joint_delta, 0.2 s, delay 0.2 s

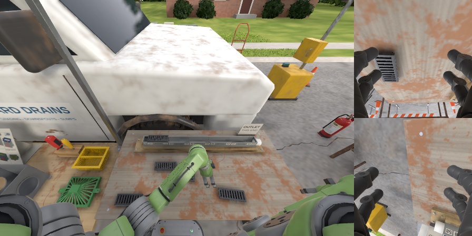R joints 71 -21 63 81 41 -118 -120, 237 -642 1041, 16 -42 -89, 5 91 -42, 95, tips 19 -55 147, 18 56 147, -18 56 147, -18 -55 147. L joints -45 -13 57 58 49 -103 -106, 367 -197 928, -1 -40 -92, 100 -8 2, 96, tips 18 56 147, 18 -56 147, -18 -56 147, -18 56 147. Torso joints 803. Base. Head 0 45. Camera 113 -2 1652, 71 0 -71, 0 -100 0

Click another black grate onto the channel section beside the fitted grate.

R500500500500500500500501t500499500i500500500m500500500r500500500 L376577440445449602546501t500500500i500500500m500500500r500500500 B500500500 E501500
